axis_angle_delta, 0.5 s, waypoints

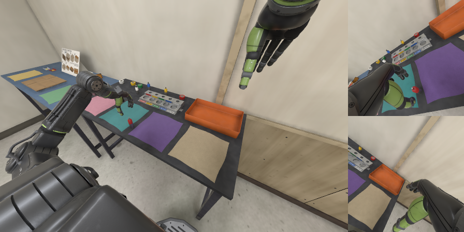R 426 32 1291, 0 0 -100, 100 0 0, 96, tips 15 -12 123, 21 106 124, 4 106 125, -13 107 122, -28 104 102. L 391 513 1019, -1 -1 -100, -98 -20 1, 58, tips 15 -11 124, 24 -84 126, 6 -84 126, -10 -40 66, -21 -39 60. Base. Head 30 41. Camera 95 45 1401, 65 38 -66, 50 -87 0

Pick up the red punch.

right position: 0.0 0.0 0.0; rotation: 0.70 -0.71 0.02 0.1
left position: 1.1 1.8 -5.0; rotation: 0.14 -0.01 0.99 3.1; gripper: 6.0; thumb: 0.0 0.2 0.0; index: 0.0 -0.1 0.0; middle: 0.0 -0.1 0.0; ring: 0.0 0.0 -0.1; little: 0.0 0.0 0.0
